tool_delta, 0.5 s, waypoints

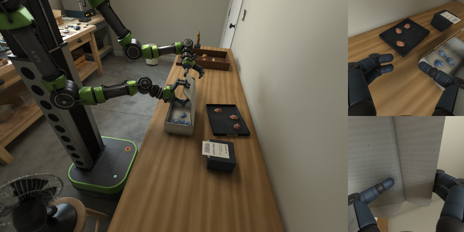R 104 437 684, 94 -30 -15, -30 -95 5, 48, tips 0 -31 129, 12 34 131, -12 34 131. L 171 494 920, 54 57 -62, -76 0 -66, 47, tips 0 33 130, 12 -32 131, -12 -32 131. Base. Camera 1476, 3 66 75, 100 -5 0

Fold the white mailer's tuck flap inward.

R501463484495500500490t500498501i500495499m500496499 L500500501500500500501t500500500i500500500m500499500 B500500500
